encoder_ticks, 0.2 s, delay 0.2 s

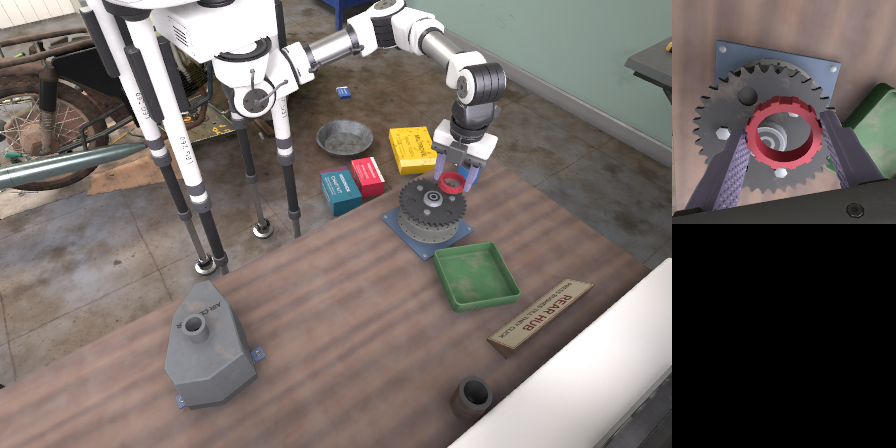R joints -74 105 82 99 74 95 -132, 704 194 140, 0 1 -100, 96 27 0, 56. Torso joints 531. Base. Camera 1015 -418 740, -49 43 -76, 66 75 0
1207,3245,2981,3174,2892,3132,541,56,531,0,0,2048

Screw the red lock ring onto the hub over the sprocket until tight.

1204,3246,2991,3246,2886,3104,415,46,531,0,0,2048
